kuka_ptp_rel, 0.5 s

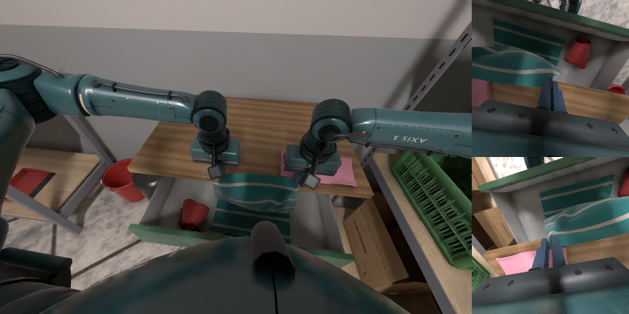R joints 91 38 -98 115 -97 82 -102, 406 -117 897, 7 -1 -100, 0 100 -1, 8. L joints 95 35 -102 116 85 -79 82, 399 100 900, 7 0 -100, 0 100 -1, 2. Torso joints 367. Base. Camera 108 12 1294, 67 10 -73, 15 -99 0

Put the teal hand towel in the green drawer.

R: PTP_REL {A1 -5.54, A2 1.17, A3 -3.87, A4 6.45, A5 -5.69, A6 -2.79, A7 5.96}
R: GRIP(0.0)
L: PTP_REL {A1 -4.37, A2 0.00, A3 -4.80, A4 5.93, A5 -5.14, A6 3.48, A7 6.95}
L: GRIP(0.1)
